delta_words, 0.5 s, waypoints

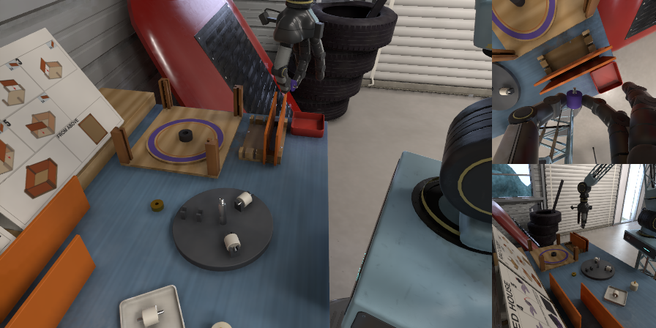R 117 358 766, -1 100 -1, 64 1 76, 23, tips 0 -24 176, 30 94 177, 0 22 178, -30 95 176. Camera 1383, 0 64 77, 100 0 0

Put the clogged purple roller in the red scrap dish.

R right 65 down 70 away 81 tipaway 1 cw 11 close 14t500507497i500500500m500488496r500500500
